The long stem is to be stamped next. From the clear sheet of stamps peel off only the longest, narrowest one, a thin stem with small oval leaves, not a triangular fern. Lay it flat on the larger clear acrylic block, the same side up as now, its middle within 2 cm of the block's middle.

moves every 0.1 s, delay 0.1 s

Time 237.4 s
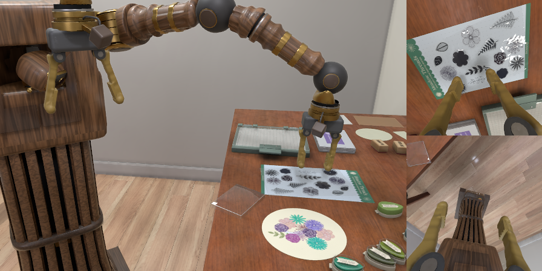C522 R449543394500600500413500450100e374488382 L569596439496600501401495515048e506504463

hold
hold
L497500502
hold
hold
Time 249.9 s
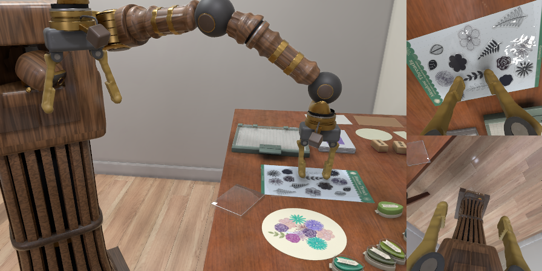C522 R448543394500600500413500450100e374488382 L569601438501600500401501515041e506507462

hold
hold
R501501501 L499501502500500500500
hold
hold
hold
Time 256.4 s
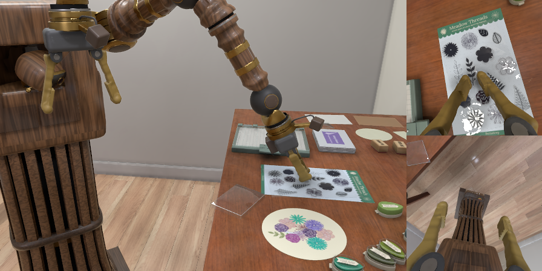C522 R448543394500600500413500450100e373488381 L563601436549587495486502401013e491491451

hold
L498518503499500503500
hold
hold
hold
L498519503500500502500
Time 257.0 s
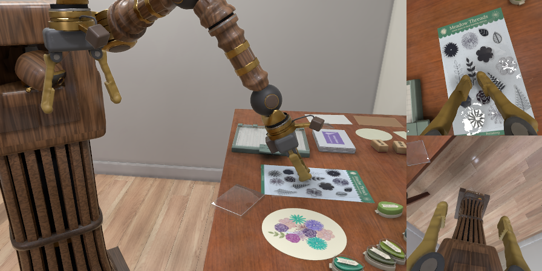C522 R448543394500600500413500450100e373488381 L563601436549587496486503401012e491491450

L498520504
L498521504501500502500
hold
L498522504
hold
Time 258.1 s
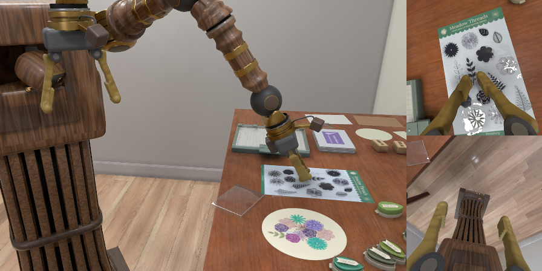C522 R448543394500600500413500450100e373488381 L563601436549587497486504401011e490492448

hold
hold
hold
L498521504499500502497
hold
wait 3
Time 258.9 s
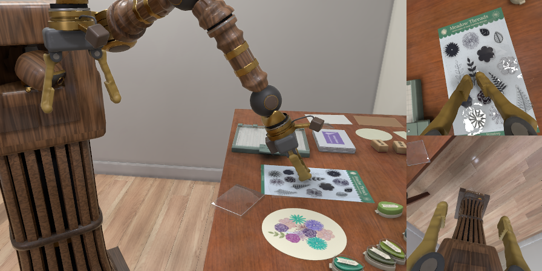C522 R448543394500600500413500450100e373488381 L563601437549587496486504401008e491492449

L498521503
hold
hold
L498522504499500503494
L498522505498500503500
hold
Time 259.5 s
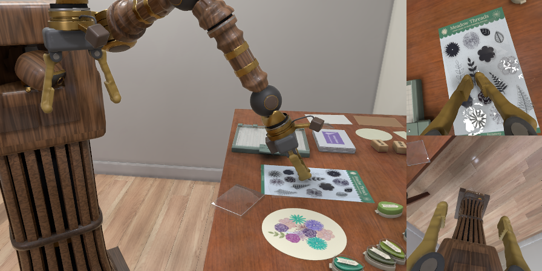C522 R448543394500600500413500450100e373488381 L564601437549587497486504401006e491492449

hold
hold
hold
L498519505499499503500
L498515505
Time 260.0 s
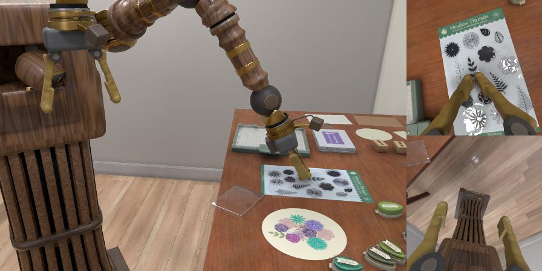C522 R448543394500600500413500450100e373488381 L564601437549587495486503401005e492491452

L498512505498499503500
L498508505
L498506505
L498504504
L498503504
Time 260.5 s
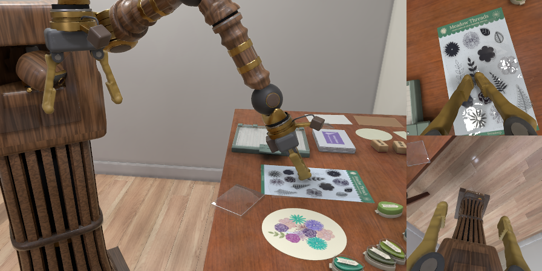C522 R449543394500600500413500450100e373488382 L564601437548588494486501401005e493490454

hold
hold
L499502505
L499500505
L499499505
hold
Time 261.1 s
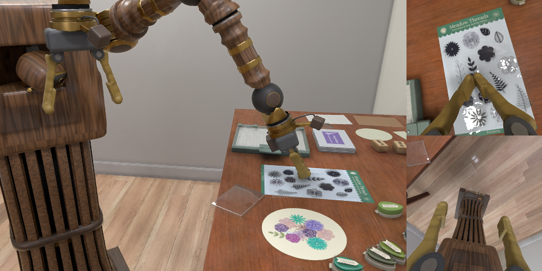C522 R449543394500600500413500450100e373488382 L563600437547588494486500401000e493489453

L500498505
L500497505
hold
L499498504
hold
R498500501 L499499504500500500516
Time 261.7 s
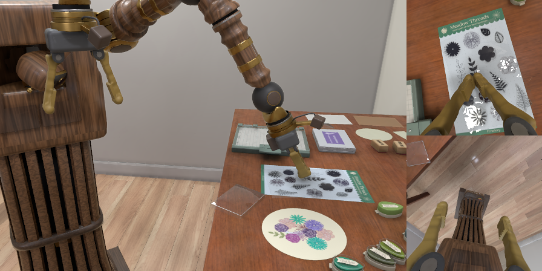C522 R449543394500600500413500450100e373488382 L563600437547588494486500401000e492489453

L500497504
L502494504499500500525
L506493503
L511493503
L513496502
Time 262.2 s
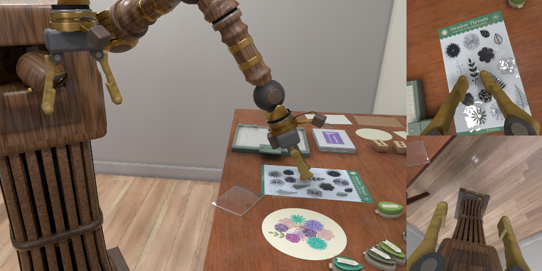C522 R448543393500600500413500450100e373488381 L564599437546588493486500401025e492488453

L512500502
L508501502
R499499502
hold
hold
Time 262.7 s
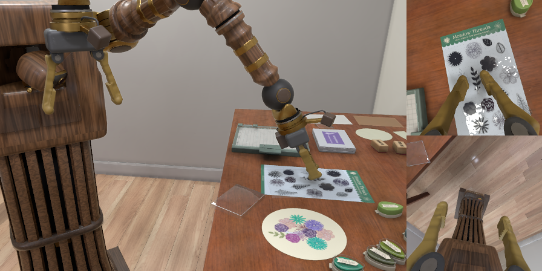C522 R449543393500600500413500450100e373488381 L569598436546588493486500401025e492491451

hold
L500502503
L501504502
L501506502
L500506502
L499506503
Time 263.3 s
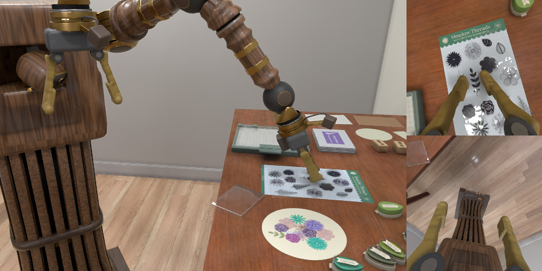C522 R449543393500600500413500450100e373488381 L569600436546588493486500401025e493493451

L499507504
L499510505
L499513505
hold
hold
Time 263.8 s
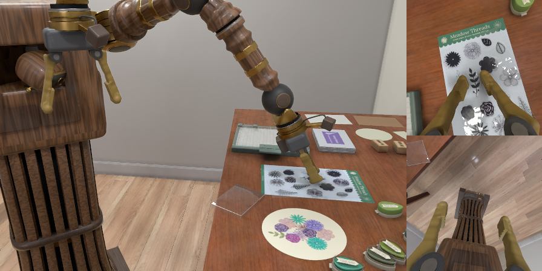C522 R448543394500600500413500450100e373488381 L569601435548588493486500401025e493494451

hold
L499513505500500501493
hold
hold
hold
L500513505500499501496
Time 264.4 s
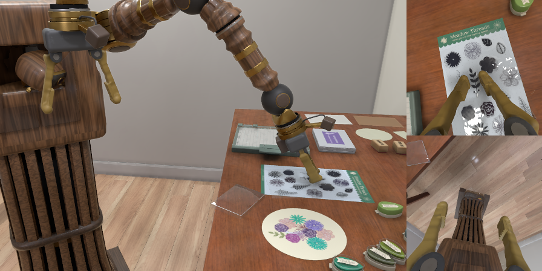C522 R448543394500600500413500450100e373488381 L569601435548588493486500401020e493494451

L500513505501499501496
hold
hold
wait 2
L500513505502500501500
L500513505504500500500
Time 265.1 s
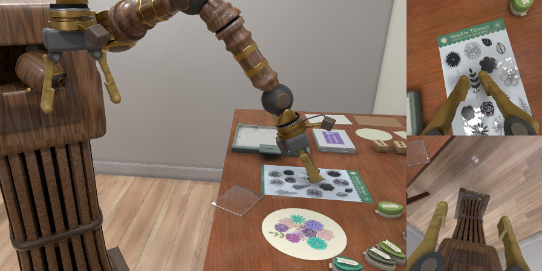C522 R448543394500600500413500450100e373488381 L569601435548588493486500401019e493494451

L500512505506500500500
L500512504507500500500
L500512504507499500500
L500512504507499500500
L500512504507500500500
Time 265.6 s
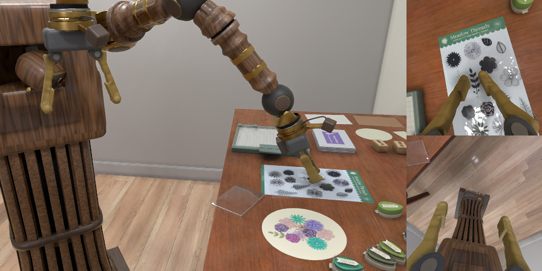C522 R448543394500600500413500450100e373488381 L569600435548588498486506401019e489497445

L500512504507500499500
L500512504
L500512504
hold
hold
